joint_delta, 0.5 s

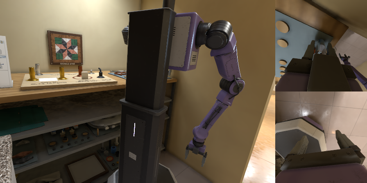R joints 39 22 40 63 -147 -25 118, 199 -242 420, 0 0 -100, 0 -100 0, 94. L joints 116 -4 1 62 18 -63 19, 631 211 894, 0 0 -100, -1 -100 0, 43. Torso joints 761. Base. Camera -688 -356 1082, 80 54 -27, 58 -81 7

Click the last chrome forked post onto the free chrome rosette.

R500501501500498500501500 L525500502512504485506458 B500500500
